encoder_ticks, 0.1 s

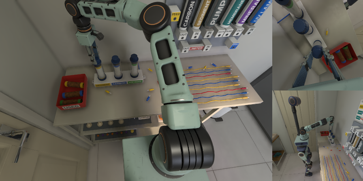R joints 3 67 72 66 -62 84 -16, 582 290 223, 0 0 -100, -96 29 0, 38. Torso joints 440. Base. Head -8 57. Camera -10 126 743, 54 -7 -84, -13 -99 0
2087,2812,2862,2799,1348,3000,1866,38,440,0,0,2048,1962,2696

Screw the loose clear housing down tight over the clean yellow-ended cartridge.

2079,2787,2817,2801,1390,2976,2171,0,440,0,0,2048,1962,2696
